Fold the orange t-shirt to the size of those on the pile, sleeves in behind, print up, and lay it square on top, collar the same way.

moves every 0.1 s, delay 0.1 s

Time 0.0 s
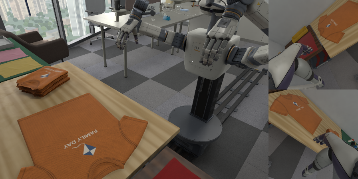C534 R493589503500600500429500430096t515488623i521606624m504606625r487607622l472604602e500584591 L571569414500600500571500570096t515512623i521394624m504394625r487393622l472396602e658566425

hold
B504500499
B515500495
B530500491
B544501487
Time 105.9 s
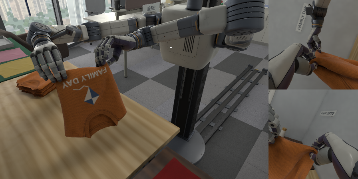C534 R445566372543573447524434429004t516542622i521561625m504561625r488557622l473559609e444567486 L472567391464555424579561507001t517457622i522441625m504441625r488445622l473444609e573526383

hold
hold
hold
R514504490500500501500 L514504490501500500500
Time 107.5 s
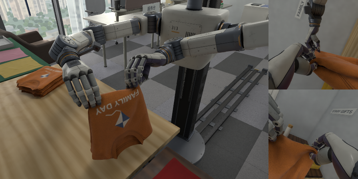C534 R472576353537579451534439428004t516542622i521561625m504561625r488557622l473559609e452567473 L498577373468561428579559515001t517457622i522441625m504441625r488445622l473444609e600532370

R509510497501499503500 L508510497503499500500
R506509498501499503500 L506510499503499499500
R505510500501499502500 L504510501
R502511503 L501510503500499499500
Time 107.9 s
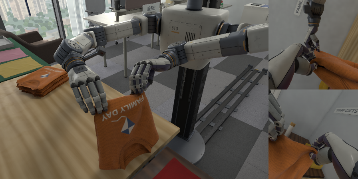C534 R475581352535581453537442427004t516542622i521561625m504561625r488557622l473559609e453568471 L502581372469564429579558518001t517457622i522441625m504442625r488445622l473444609e603534369

R498511507499500500500 L498511506499499498500
R493511511498500499500 L493511510499499497500
R489511514498500499500 L489511514498499497500e475499504
R486511516498500499500 L486510517498499497500e470499506
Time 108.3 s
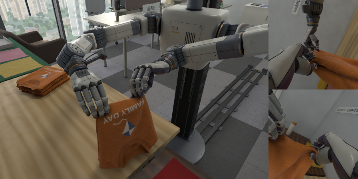C534 R475585354534581452537442428004t516542622i521561625m504561625r488557622l473559609e451571473 L501585374471564429580557519001t517457622i522441625m504442625r488445622l473444609e599536369

R485511517498500499500 L485511518498499497500e468500507
R486510517 L485511517498500497500
R486511516499500499500 L486512516498500497500
R488511515499500499500 L488511515
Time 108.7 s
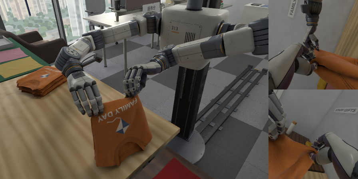C534 R470589359535579450537439429004t516542622i521561625m504561625r488557622l473559609e448575480 L497589380474563427582554518001t517457622i522441625m504442625r488445622l473444609e587536372

R489513514499500499500 L489512514499499498500
R490513513499500499500 L490512513
R491513512499500499500 L490512513499500498500e479504508
R490512513499500499500 L490513513499500499500
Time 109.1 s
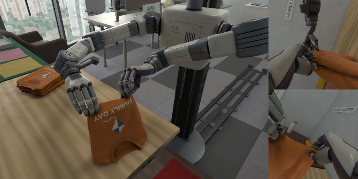C534 R465594366536578449536438430004t516542622i521561625m504561625r488557622l473559609e446579486 L492594386477562425584552517001t517457622i522441625m504442625r488445622l473444609e578539374

R491513513 L490512512499500499500
R490513513499500499500 L491513512499499499500
R491514511 L491513512499499498500
R491513511498500499500 L491514512
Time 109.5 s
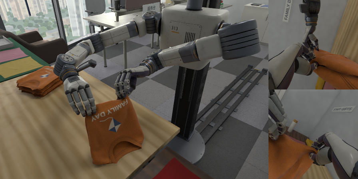C534 R462598370537577448535437431004t516542622i521561625m504561625r488557622l473559609e445583491 L488598390478562425584551517001t517457622i522441625m504442625r488445622l473444609e571542378

R490513512 L490513512499500498500
R490513512 L490513512
R491514512499500500500 L490513512499500499500e482507511
R491515512499500499500 L491514512499500499500
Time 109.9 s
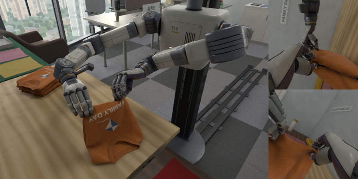C534 R458604375537576446535435432004t516542622i521561625m504561625r488557622l473559609e445587495 L484604395480561424585549517001t517457622i522441625m504442625r488445622l473444609e564546381

R491513512 L491513512499500498500
R491513512499500499500 L491513512499499498500
R491513511 L491513511
R491514512499500499500 L491513512499500499500e488518507
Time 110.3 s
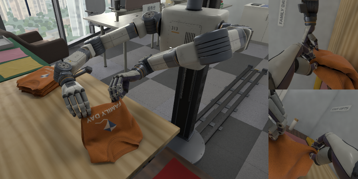C534 R455608379538575446534434433004t516542622i521561625m504561625r488557622l473559609e445591499 L481609399481561423586548516001t517457622i522441625m504442625r488445622l473444609e557550385

R490513512 L490513512e490525506
R490514512499500500500 L490514512500500499500e493530503
R490513512499500500500 L490514512500499499500e493531504
R490513512499500499500e500505506 L491513512e494531506
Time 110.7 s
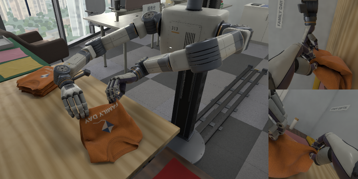C534 R452614384539574445533433434004t516542622i521561625m504561625r488557622l473559609e445594503 L478614404482560422587547516001t517457622i522441625m504442625r488445622l473444609e553559388

R491515512499500499500e502510508 L491514513e494532507
R491513512 L490513512e495531508
R491514512499500500500 L490514512499500499500e495529509
R490514512499500499500 L490513512e496530510
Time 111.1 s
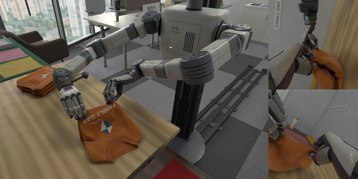C534 R447620389539573443533431435004t516542622i521561625m504561625r488557622l473559609e446597506 L474620410484560422587546517001t517457622i522441625m504442625r488445622l473444609e551571390

R490513512 L490513512500500499500e496528511
R491513512 L491513511500499499500e498528511
R492512511499500500500 L492512511e498528512
R492512510 L492512511e499529513
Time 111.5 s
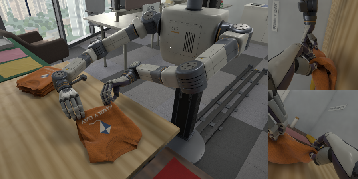C534 R444624393540572443532431436004t516542622i521561625m504561625r488557622l473559609e447599509 L470624413485560422588545518001t517457622i522441625m504442625r488445622l473444609e549582394

R492511510499500499500 L492511510500500499500e500525512
R492510510 L492510509e499520512
R493511509 L493510510e498517512
R493510509 L493510509e498516512
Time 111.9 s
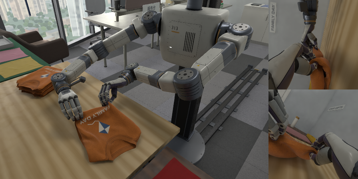C534 R441629398540571442531430436004t516542622i521561625m504561625r488557622l473559609e448601511 L467629418487560421588543518001t517457622i522441625m504442625r488445622l473444609e549591399

R493509508 L493509509500500500500e498514512
R494508508 L494508508e498513512
R494509508 L494508508500499500500e498513512
R494508508 L494508507e498513512
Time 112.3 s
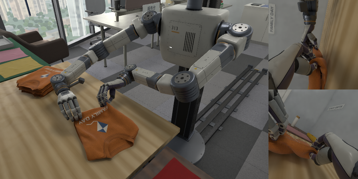C534 R438632401540571442532430436004t516542622i521561625m504561625r488557622l473559609e448602512 L465632421487560421588543518001t517457622i522441625m504442625r488445622l473444609e548597404

R494507507 L494508507e499512512
R496504504
L499502502
R501501500
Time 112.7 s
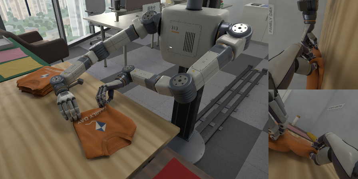C534 R436635404540571442531429436004t516542622i521561625m504561625r488557622l473559609e448603512 L462636424488561421588543519001t517457622i522441625m504442625r488445622l473444609e548601408

hold
hold
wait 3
Rt501509497i500492498 L500501501t500491497l500499500e501504502
R499501501t500501499i500496499m500500499r500503500l500503500 L499502501t499499500i499504499m500500499r500497500l500496500e502508503
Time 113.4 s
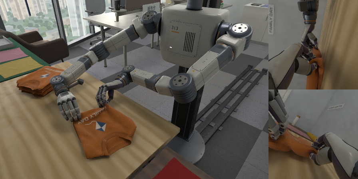C534 R436636404540571442532430436004t516542622i521561625m504561625r488557622l473559609e448603512 L462636424487560421588543519001t517457622i522441625m504442625r488445622l473444609e548601408

Rt499491502i500502500m500503500r500508500l500507500 L500503502501500499500t498509501i499498500m500496500r500492500l500492500e503510504
R498501502t499486502i500505500m500505500r500510500l500508500 L500503502t498514502i500495500m500494501r500491500l499490500e504510504
R498500502t499483502i500508501m500508501r500510500l500509500 L501502502500500500500t499517502i500490500m500491501r500490500l500491500e504509504
R498501503t500489501m500505500r500505500 L501502502t500510501i500493500m500495500l500494500e504509504
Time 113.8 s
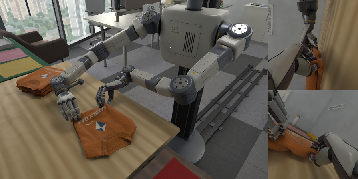C534 R436636404540571442532430436010t515537623i521562625m504563625r488562622l473564609e448603512 L462636425488561422588543519007t516461623i521440625m504439624r488440622l472438609e549605409

R497501504t500492500i500506500m500505500r500505500l500506500 L502501503t500507500i500493500m500494500r500493500l501493500e504509504
R496500505t500496500m500504500r500504500l500505500 L503500504t500504500m500495500r500495500l500494500e504510504
R493499508i500503500r500504500 L506500506501500501500r500496500e506511503
R491499511501500501500t500497500i500503500m500503500r500503500l500503500 L509499508502500502500t500503500i500498500m500497500r500497500l500497500e507512503
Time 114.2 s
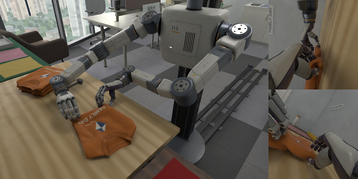C534 R435636406540571442532430436032t515523624i521570626m504570625r488570622l473572609e448603513 L463637426488561422588543519029t515475624i521431625m504431625r488431622l473429609e551608411

R489498512r500502500 L511499509503500502500e509512502
R491497510502500501500t500497500i500503500m500503500r500503500l500503500 L511498509503500502500t500502500i500498500r500498500e509512503
R493495508502500501500m500502500r500502500 L511498509503500502500m500499500l500499500e509513503
R495495507502500501500t500498500i500502500m500502500r500502500l500503500 L511498509503500503500t500502500i500498500m500498500r500499500l500498500e509513503
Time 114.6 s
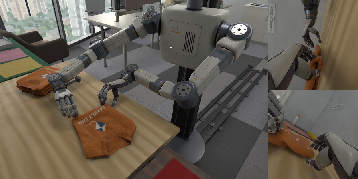C534 R431635410540572443532431436039t515520624i521574625m504574625r487574622l472576609e447601515 L467637429486563424587544521036t515478624i521428625m504427625r488427622l473425609e554613412

R496494506502500501500 L512498508503500503500r500499500e509513503
R498493504502500502500t500498500i500502500m500502500r500502500l500502500 L512497508504500503500t500502500r500499500e510513504
R500489502504499504500 L513495508506499503500e513516506
R502486500506498506500t500498500i500502500m500502500r500502500l500502500 L514494508510499505500i500499500m500499500r500499500l500499500e516519508
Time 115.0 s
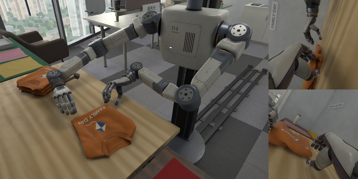C534 R430633412538574445533433434043t515518624i521576625m504576625r487576622l472579610e446599518 L471636432484566427586547523039t515480624i521426625m504426625r487426622l472423609e558618413

R504480498507497508500 L515491506512498506500e516517505
R506477498508497508500t501498500i500502500m500502500r500502500l500502500 L516489505512498506500t500501500i500499500r500499500l500499500
R507475497508497508500r500502500 L517486504512498506500r500499500
R507476496508497508500t500497500i500502500m500502500r500503500l500502500 L517486503512499506500t500502500i500499500m500499500r500499500l500499500
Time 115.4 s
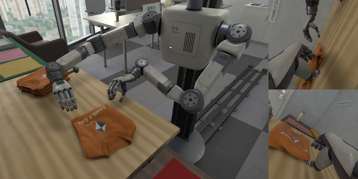C534 R431627412533582453541443429047t515516624i521578625m504578625r487578622l472581610e443592519 L477633435480575437582548531041t515481624i521425625m504425625r487425622l472422609e564624415

R508478495508497509500t500498500r500502500 L516486501512499506500r500499500
R509482495508497508500t500498500i500502500m500502500 L516487500512499506500e509501491
R512487493508497508500i500501500m500501500 L515489498511498505500e505494485
R516491490509498507500t500499500i500501500m500501500r500501500l500501500 L515489496509499504500e504490481
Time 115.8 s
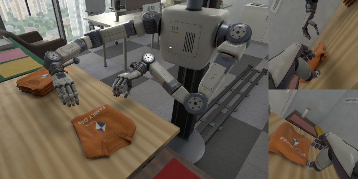C534 R433619411525590464550456425052t515513624i521580625m504580625r487581622l472583610e441585518 L483628437475583450577549540044t514483624i521424625m504424625r487424622l472422609e568627413

R521493485509498507500 L515491495508499502500e507494485
R526494481509498507500t500499500i500501500m500501500r500501500l500501500 L516491493507500502500
R532494476509498507500r500501500 L517491492507500502500
R536495473510499507500t500499500i500501500m500501500r500501500l500501500 L518491490507500503500
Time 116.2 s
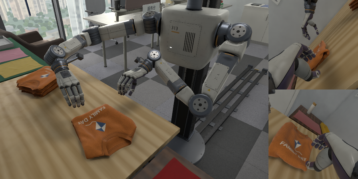C534 R441616406517595476556470422053t515513624i521581625m504581625r487582622l472584610e440579512 L489624435471587459575547547044t514483624i521424625m504424625r487423622l472422609e571624406

R541495469510499507500t500499500i500501500m500501500 L519491488508499503500
R543496467509499507500t500498500i500501500m500501500r500501500 L519492487508499503500
R547497464509498507500t500499500i500501500m500501500 L519492485508499502500
R546498465509498507500 L518493485507500502500e521501488
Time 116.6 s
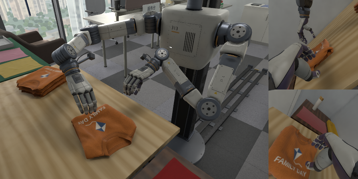C534 R455614395509599489559486420056t515512624i521582625m504582625r487583622l472585610e441574499 L496621431468589468573544552044t514483624i521424625m504424625r487423622l472422609e578626403

R532499476506499505500 L512495489505500502500
L505498496502500501500
R500500500
hold
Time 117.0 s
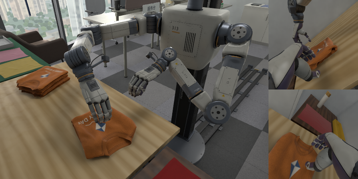C534 R468614385502600498561497421057t515511624i521582625m504583625r487583622l472585610e445570485 L501619427466591475572543555044t514483624i521424625m504424625r487423622l472422609e584627400

hold
hold
hold
R500500499 L500501499
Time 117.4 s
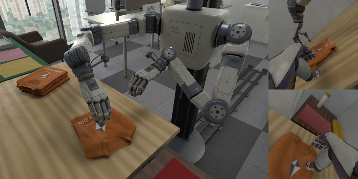C534 R468614386502600497561497421057t515511624i521582625m504583625r487583622l472585610e445570486 L501619427466591474572542555044t514483624i521424625m504424625r487423622l472422609e584627400

hold
hold
hold
hold
